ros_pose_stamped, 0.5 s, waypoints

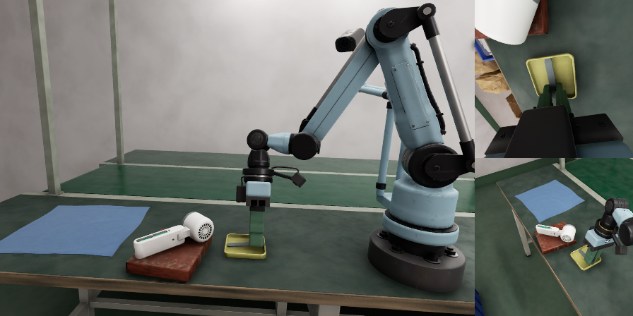R 308 -34 20, 0 30 -95, 0 -95 -30, 12. Camera 327 515 306, 5 -98 -19, -100 -5 3
pose: {position: {x: 0.3079, y: -0.0341, z: 0.0202}, orientation: {x: -0.988, y: 0.002, z: 0.002, w: 0.152}}
gripper: {position: 0.0122}

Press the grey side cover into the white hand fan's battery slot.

pose: {position: {x: 0.3088, y: -0.0345, z: 0.0224}, orientation: {x: -0.987, y: 0.001, z: 0.002, w: 0.158}}
gripper: {position: 0.0272}
